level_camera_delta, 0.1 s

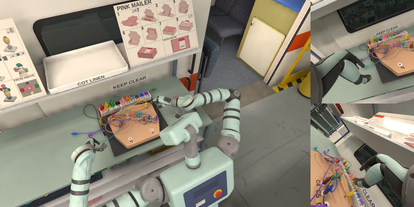R -18 913 759, -59 78 22, -74 -63 22, 16, tips 13 19 104, 13 59 105, 5 37 62. L -287 896 485, 33 91 26, 62 0 -79, 16, tips 13 -19 104, 13 -59 105, 5 -36 62. Base. Camera 1096, -1 76 65, 100 2 0

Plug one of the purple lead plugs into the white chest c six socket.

R494520485512502476501t500500500i500501500m500500500 L500500500t500500500i500501500m500500500
